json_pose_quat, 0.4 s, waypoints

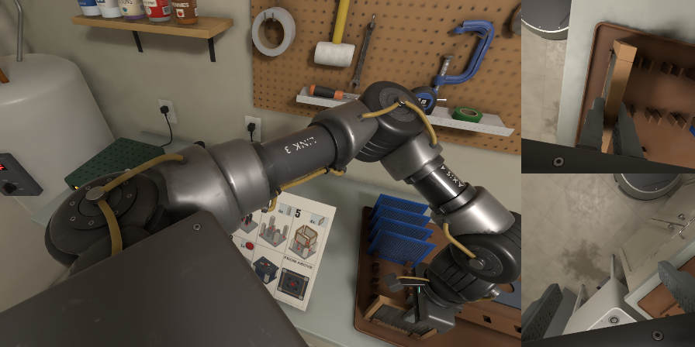R 344 -390 1239, 0 0 -100, 0 100 0, 110. L 471 19 994, 0 0 -100, 83 55 0, 11. Base. Head 54 43. Camera 99 67 1585, 43 59 -68, 81 -59 0
{"right": {"position": [0.344, -0.390, 1.239], "rotation": [0.000, 0.000, -1.000, 0.000], "gripper": 0.110}, "left": {"position": [0.471, 0.019, 0.994], "rotation": [0.001, -0.473, -0.881, 0.001], "gripper": 0.011}, "base": [0.000, 0.000, 0.000], "head": [0.944, 0.754]}

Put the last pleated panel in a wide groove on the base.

{"left": {"position": [0.472, 0.018, 1.144], "rotation": [-0.001, -0.470, -0.883, 0.001], "gripper": 0.000}, "head": [0.942, 0.755]}
